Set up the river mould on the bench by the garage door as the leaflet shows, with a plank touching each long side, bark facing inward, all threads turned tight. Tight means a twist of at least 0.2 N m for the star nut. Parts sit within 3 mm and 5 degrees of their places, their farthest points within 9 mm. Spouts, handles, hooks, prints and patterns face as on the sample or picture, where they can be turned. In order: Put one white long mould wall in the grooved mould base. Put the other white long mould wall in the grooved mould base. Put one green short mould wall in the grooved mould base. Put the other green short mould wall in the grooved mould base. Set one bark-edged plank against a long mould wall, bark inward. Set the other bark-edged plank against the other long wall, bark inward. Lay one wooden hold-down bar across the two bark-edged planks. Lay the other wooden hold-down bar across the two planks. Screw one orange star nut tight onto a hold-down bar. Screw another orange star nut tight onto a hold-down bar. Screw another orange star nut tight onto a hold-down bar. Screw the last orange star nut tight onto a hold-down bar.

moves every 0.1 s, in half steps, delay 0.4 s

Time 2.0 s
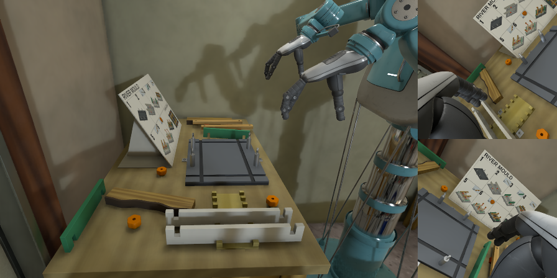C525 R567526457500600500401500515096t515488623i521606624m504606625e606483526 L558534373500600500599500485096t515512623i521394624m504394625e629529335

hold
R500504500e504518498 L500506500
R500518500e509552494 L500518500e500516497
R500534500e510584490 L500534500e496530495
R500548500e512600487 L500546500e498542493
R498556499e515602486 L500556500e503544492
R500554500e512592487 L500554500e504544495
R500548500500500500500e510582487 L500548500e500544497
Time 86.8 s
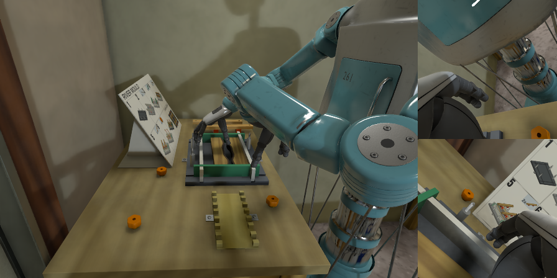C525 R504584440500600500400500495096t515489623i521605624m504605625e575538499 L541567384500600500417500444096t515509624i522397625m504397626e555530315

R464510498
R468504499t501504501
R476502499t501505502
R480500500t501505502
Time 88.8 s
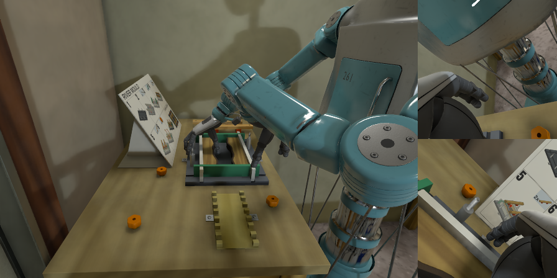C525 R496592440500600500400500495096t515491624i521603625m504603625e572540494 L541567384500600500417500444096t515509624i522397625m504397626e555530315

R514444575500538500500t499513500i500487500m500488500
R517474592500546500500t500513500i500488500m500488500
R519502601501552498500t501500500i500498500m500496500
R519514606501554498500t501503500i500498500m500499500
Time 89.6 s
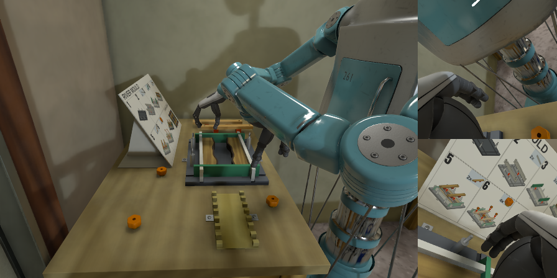C525 R501575465500600500408500539050t515515624i521579625m504580625e578532507 L541567384500600500417500444096t515509624i522397625m504397626e555530315

R518518603502554501500t500506500i500497500m500499500
R520518604502554501500t500499500i500499500
R520518604501552498500t500504500i500497500m500498500
R518518603501552498500t500499500i500501500
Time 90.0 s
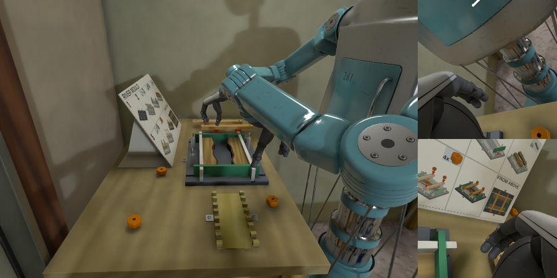C525 R505579487500600499430500571043t515518624i521575625m504576625e584530511 L541567384500600500417500444096t515509624i522397625m504397626e555530315

R517516597502550501500e500494503
R517516587502546501500e496494502
R513512570501538498500
R509508549501526498500
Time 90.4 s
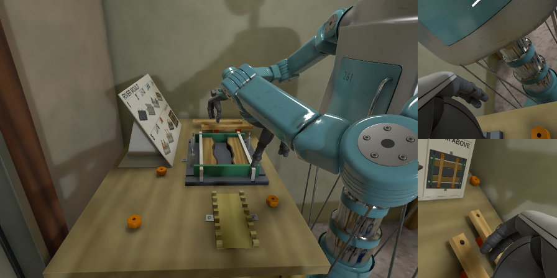C525 R509582509500600500462500593039t515520624i521573625m504575625e587529513 L541567384500600500417500444096t515509624i522397625m504397626e555530315

R504504525502514501500
R501502508
R502500501500500500500
R500500500
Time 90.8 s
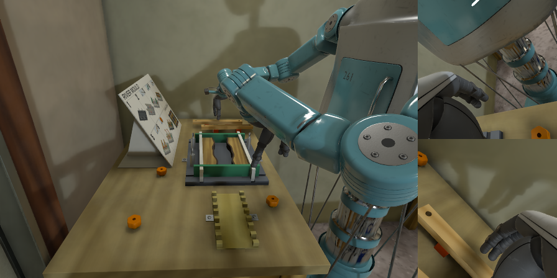C525 R512585526500600500492500600040t515519624i521575625m504575625e586528513 L541567384500600500417500444096t515509624i522397625m504397626e555530315

hold
R498502499
R498508499
R497516500
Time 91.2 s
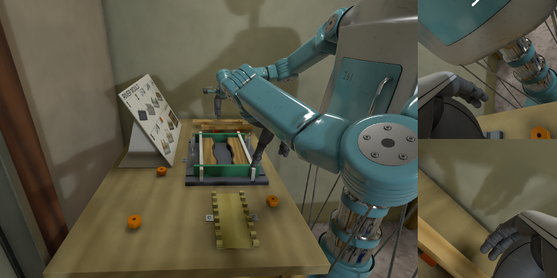C525 R513586528500600500496500600040t515519624i521575625m504575625e586528513 L541567384500600500417500444096t515509624i522397625m504397626e555530315

R497528500
R500536500t500502500i500497500m500498500
R500532500t500505500i500495500m500495500
R500524500i500495500
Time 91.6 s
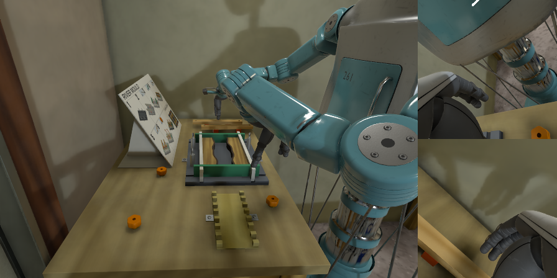C525 R512587528500600500496500600040t515519624i521575625m504575625e586529512 L541567384500600500417500444096t515509624i522397625m504397626e555530315

Rt500504500i500495500m500495500
R500504500t500504500i500495500m500496500
Rt500504500i500495500m500495500
Rt500504500i500495500m500495500
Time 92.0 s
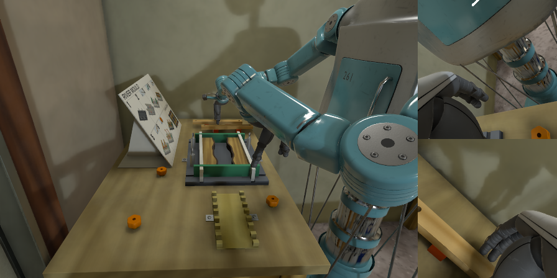C525 R512594528500600500496500600033t515523624i521571625m504571625e585532510 L541567384500600500417500444096t515509624i522397625m504397626e555530315

Rt500504500i500500499m500495500
Rt500501500i500499500m500501500
Rt500507498i500495499m500499499
Rt501513496i499491498m500497498
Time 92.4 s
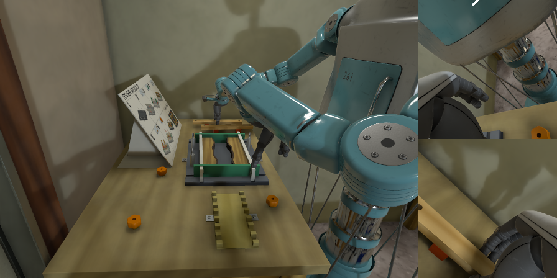C525 R512594528500600500496500600024t515526624i521566626m504566625e585532510 L541567384500600500417500444096t515509624i522397625m504397626e555530315

Rt501516496i499489497m500495498
R500498500
R500492500i500489497m500494499
R500482500
R500470500
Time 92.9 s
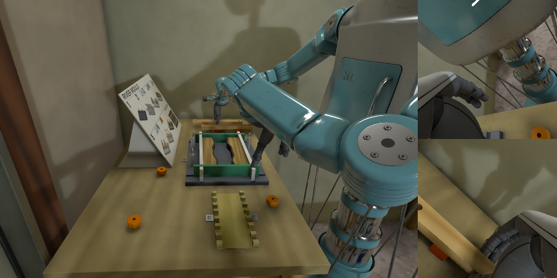C525 R512594528500600500496500600022t515528624i521565625m504566625e585532510 L541567384500600500417500444096t515509624i522397625m504397626e555530315

R500460500
R500464500
R500476500
R499488502
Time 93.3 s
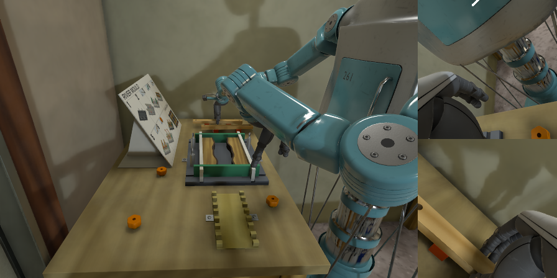C525 R512592528500600500496500600021t515528624i521564625m504565625e585531511 L541567384500600500417500444096t515509624i522397625m504397626e555530315

hold
R500498500
hold
hold
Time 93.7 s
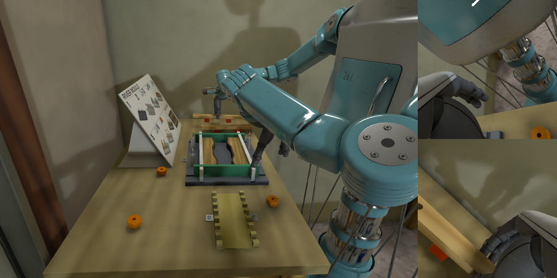C525 R512586528500600500496500600021t515528624i521564625m504565626e586529512 L541567384500600500417500444096t515509624i522397625m504397626e555530315

R500490500
R500474500
R500450500
R500432500e499470519
R500422500e497466520
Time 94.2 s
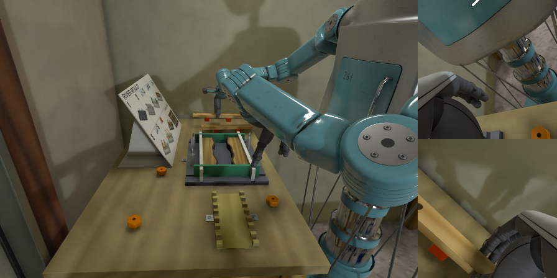C525 R512585528500600500496500600021t515528624i521564625m504565626e586529513 L541567384500600500417500444096t515509624i522397625m504397626e555530315

R500424500e495468516
R500442500
R500464500
R500484500
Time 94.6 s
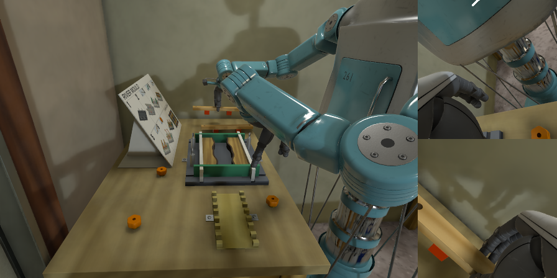C525 R512572528500600500496500600021t515528624i521564625m504565626e586523516 L541567384500600500417500444096t515509624i522397625m504397626e555530315

hold
hold
hold
B497498503
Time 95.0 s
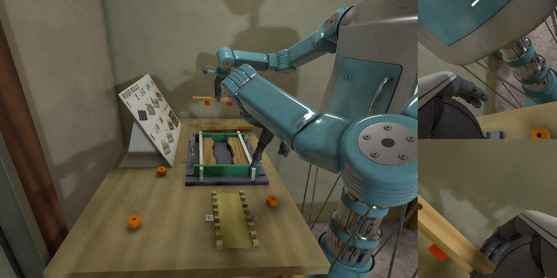C525 R512563528500600500496500600021t515528624i521564625m504565626e585520517 L541567384500600500417500444096t515509624i522397625m504397626e555530315

B489491512
B477482524
B466473535
B459467543
B456464547
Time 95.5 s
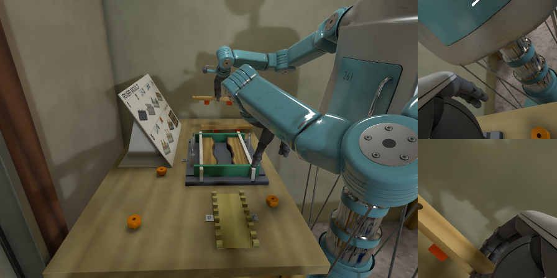C525 R511563527500600500494500600021t515528624i521564625m504565626e585520518 L543567384501600500418501443096t515509624i522397625m504397626e558530315

B456465547
B460468543
B468474534
B479483523
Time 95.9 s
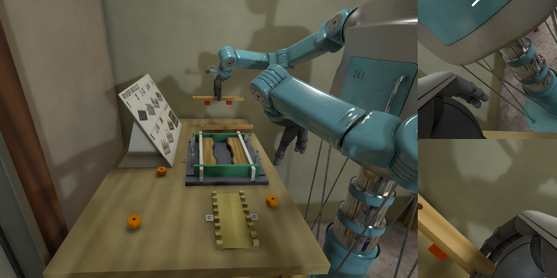C525 R512563528500600500482500598021t515528624i521564625m504565626e585520528 L560567389500600500425500434096t515509624i522397625m504397626e584530323

R497500498 B490492511
hold
hold
hold
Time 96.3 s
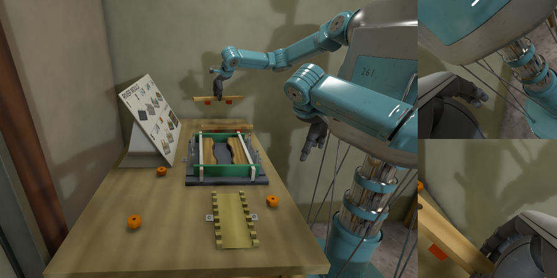C525 R512563529500600500472500596021t515528624i521564625m504565626e585520536 L575567396500600500433500426096t515509624i522397625m504397626e605530332

hold
hold
hold
R501500488500492500500
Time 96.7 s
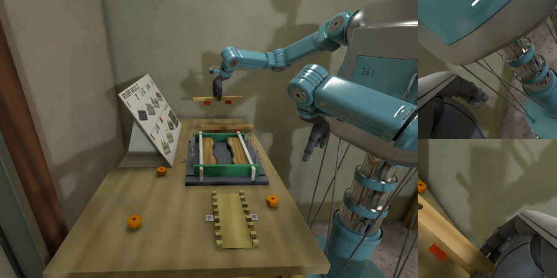C525 R511563528500600500472500596021t515528624i521564625m504565626e585520536 L575567395500600500433500426096t515509624i522397625m504397626e606530332

R501502478500482500500
R501502468500474500500
R503502460500468500500
R502504450500460500500
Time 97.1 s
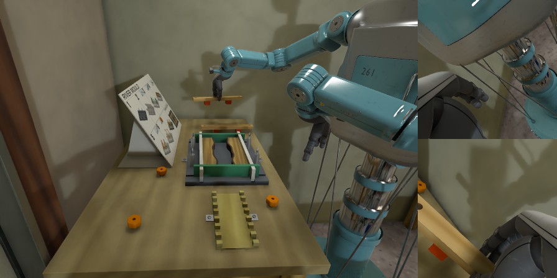C525 R512563527500600500470500595021t515528624i521564625m504565626e585520536 L575567396500600500433500426096t515509624i522397625m504397626e606530332

R503506442500454500500i499490497m501494497
R504506441498452499500
R502504440498452499500
R502504440500450500500
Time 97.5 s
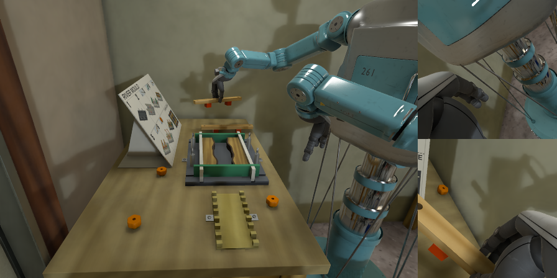C525 R512564519500600500449500586021t515528624i521564625m504565626e587519537 L575567396500600500433500426096t515509624i522397625m504397626e606530332

R504506438500450500500
R504506438500450500500
R502506437498450499500
R502506437498452499500
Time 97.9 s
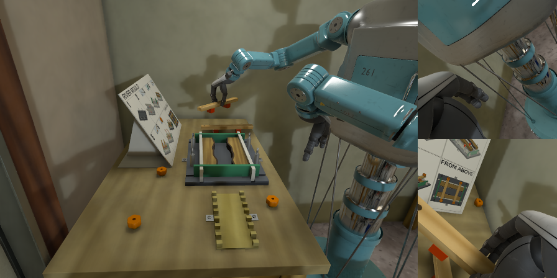C525 R512565506500600501422500562021t515528624i521564625m505564625e588519539 L575567396500600500433500426096t515509624i522397625m504397626e606530332

R504504438500452500500
R504504438500450500500
R502504440500450500500
R502506440500450500500
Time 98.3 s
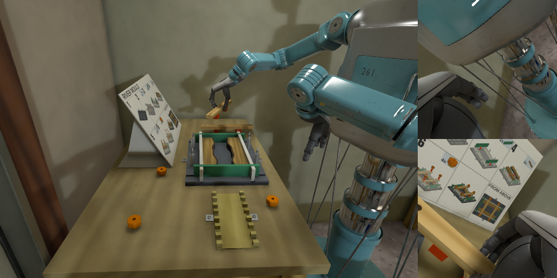C525 R513567493500600501405500531021t515528624i521564625m505564625e588519538 L575567396500600500433500426096t515509624i522397625m504397626e606530332

R502506440498450499500
R501504438498452499500e484502488
R502504437499452502500
R504504438499450502500
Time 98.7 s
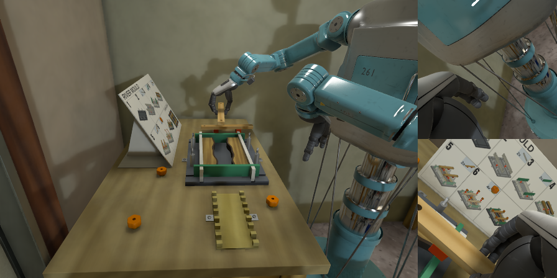C525 R513568480500600502400500495021t515528624i521564625m505564625e586521537 L575567396500600500433500426096t515509624i522397625m504397626e606530332

R505506439500450500500
R502504440500450500500
R501506438500450500500
R502504440500450500500
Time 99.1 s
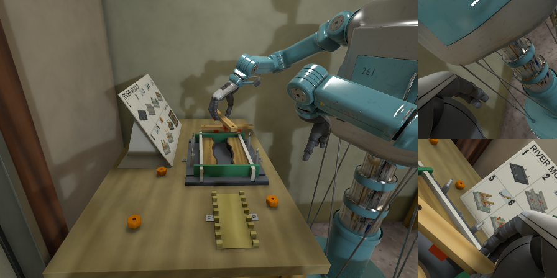C525 R514569467499600501408500460021t515528624i521564625m505564625e583522533 L575567396500600500433500426096t515509624i522397625m504397626e606530332

R504504438500450500500
R504504438500450500500
R504506438500452500500
R502506440500452500500
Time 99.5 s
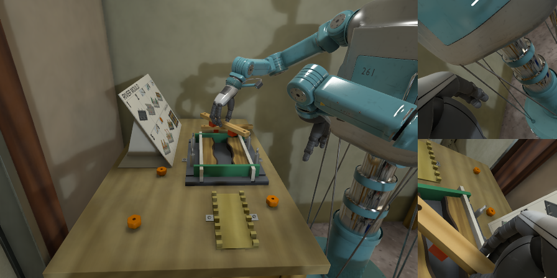C525 R514570454499600501429500430021t515528624i521564625m505564625e577524527 L575567396500600500433500426096t515509624i522397625m504397626e606530332

R502504440499450502500
R502504440499450502500
R504506441500452500500
R503508445500456500500
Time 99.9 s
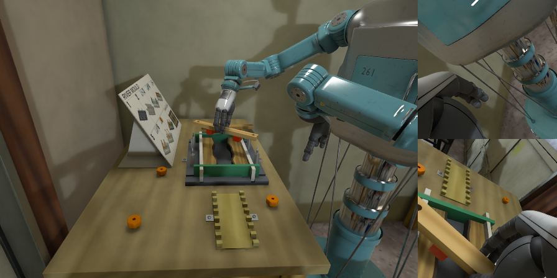C525 R515572441499600501458500409021t515528624i521564625m505564625e570527517 L575567396500600500433500426096t515509624i522397625m504397626e606530332

R503512452500460500500
R501518468500474500500
R500522483500486503500
R502516494t502516495m500495498
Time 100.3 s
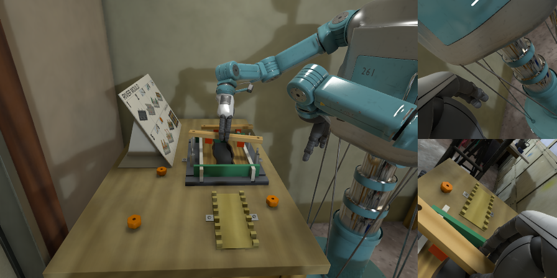C525 R515573429498600500491500400021t515528624i521564625m505564625e564528505 L575567396500600500433500426096t515509624i522397625m504397626e606530332

R501504498500498500500
hold
hold
hold
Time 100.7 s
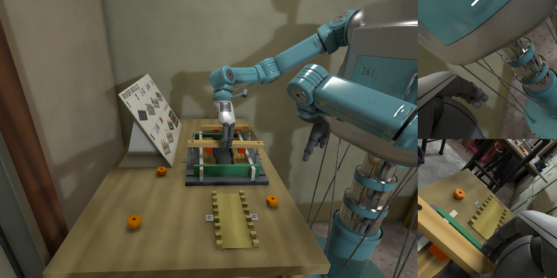C525 R516577424497600500505500400021t515528624i521564625m505565625e562529499 L575567396500600500433500426096t515509624i522397625m504397626e606530332

hold
R499500502
R497502500
R497502500500500497500
R498500499500498497500
R498500499
R500502500
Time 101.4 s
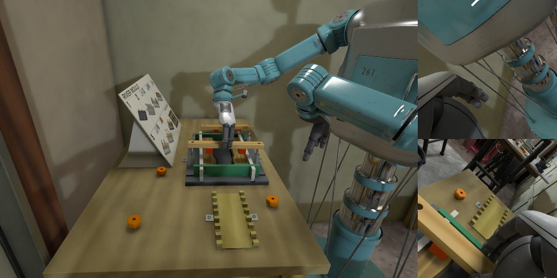C525 R516577424498600500505500400021t516528624i521564625m504565625e562529498 L575567396500600500433500426096t515509624i522397625m504397626e606530332

R500506500
R500512500
R500520500
R500524500
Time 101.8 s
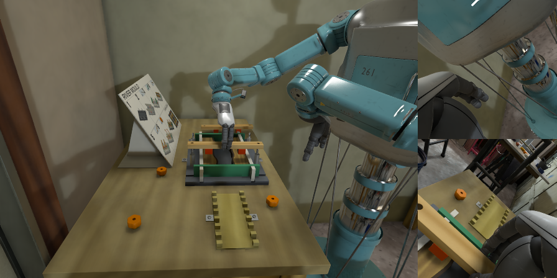C525 R515577424499600500506500400021t516528624i521564625m504565625e562529497 L575567396500600500433500426096t515509624i522397625m504397626e606530332

R500526500
R500524500
R502516501
hold
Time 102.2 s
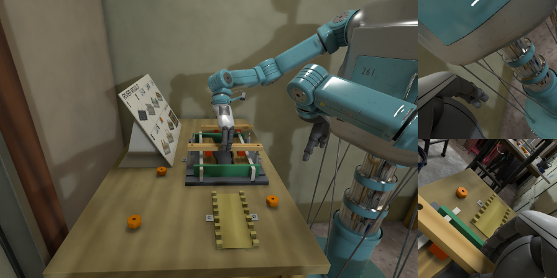C525 R515580424499600500506500400021t516528624i521564625m504565625e562530497 L575567396500600500433500426096t515509624i522397625m504397626e606530332

R502502501501500498500
hold
hold
R500502500t500508498i500495499m500498499
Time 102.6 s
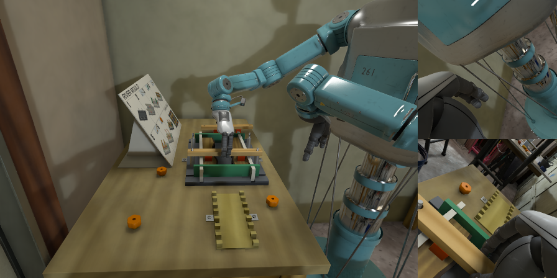C525 R515584424499600500506500400021t516528624i521564625m504564625e563531496 L575567396500600500433500426096t515509624i522397625m504397626e606530332

R499500502t500501500i500499500m500500501
Rt500499500i500501500m500501500
R500498500t500499500i500502500m500502500
R500488500t500498500i500502500m500502500
R499474504499500502500t500501500i500499500m500500499
R501456523t500496500i500506500m500505500
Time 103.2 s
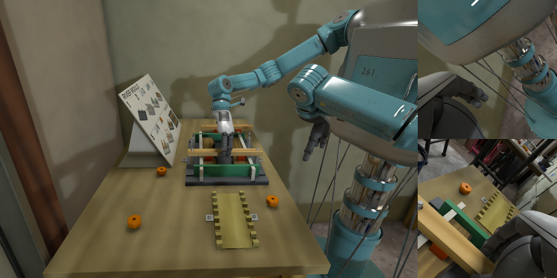C525 R515584424500600500505500400024t516526624i521565626m504565625e563531496 L575567396500600500433500426096t515509624i522397625m504397626e606530332

R504448545t500494500i500508500m500507500
R507464575m500507501
R509490599
R511506610501498498500m500502500
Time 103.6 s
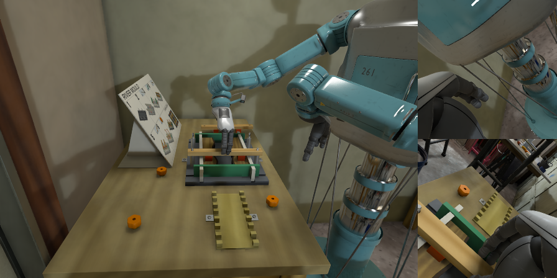C525 R515579426499600500505500400027t516525624i521567626m504567625e563529499 L575567396500600500433500426096t515509624i522397625m504397626e606530332

R511510610
R509512609e533478569
R509514609
R510514612
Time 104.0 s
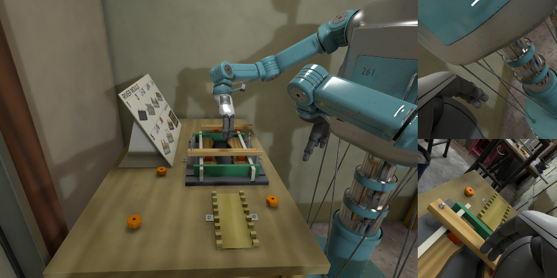C525 R517575445499600500506500400039t515520624i521575626m504574625e568526513 L575567396500600500433500426096t515509624i522397625m504397626e606530332

R511514610501498498500
R509514609
R509516609500498500500
R509518609
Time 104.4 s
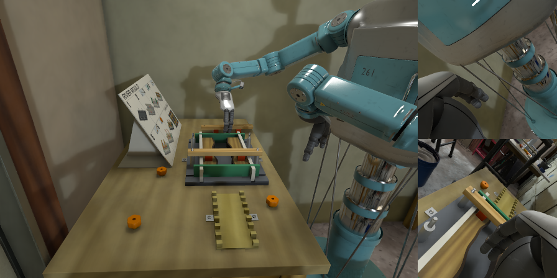C525 R519577468499600500506500400040t515519624i521575626m504575625e575522527 L575567396500600500433500426096t515509624i522397625m504397626e606530332

R509520609
R509520602501498498500
R507522588
R506520562
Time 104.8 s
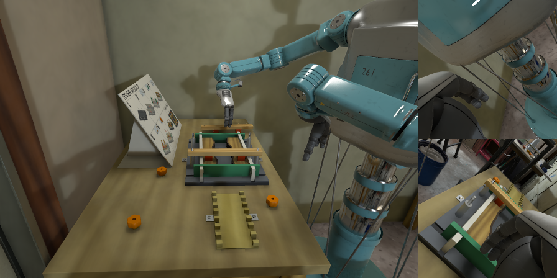C525 R521581491499600500508500400040t515519624i521575626m504575625e582517535 L575567396500600500433500426096t515509624i522397625m504397626e606530332

R504514538
R501506516
R499502504
hold
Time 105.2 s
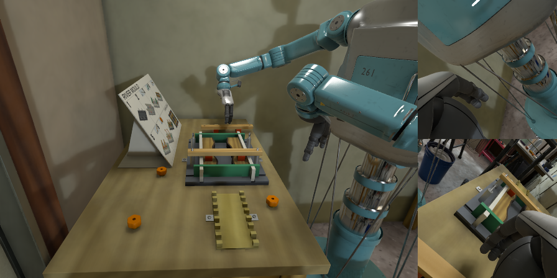C525 R523585509500600500508500400040t515519624i521575626m504575625e584516538 L575567396500600500433500426096t515509624i522397625m504397626e606530332

hold
hold
R501508498
R501518498
R501530498
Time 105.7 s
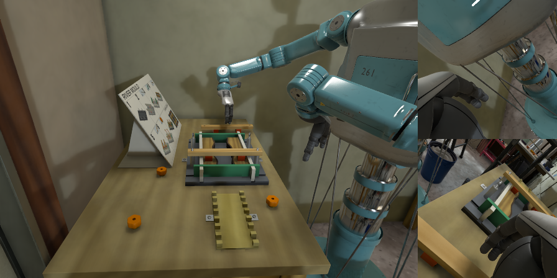C525 R523586511500600500508500400040t515519624i521575626m504575625e584516538 L575567396500600500433500426096t515509624i522397625m504397626e606530332

R500536500t500503500i500496500m500497500
R501532498t500505500i500494500m500495500
R500524500t500505500i500494500
Rt500505500i500493500m500495500
R500504500t500504500i500493500m500495500
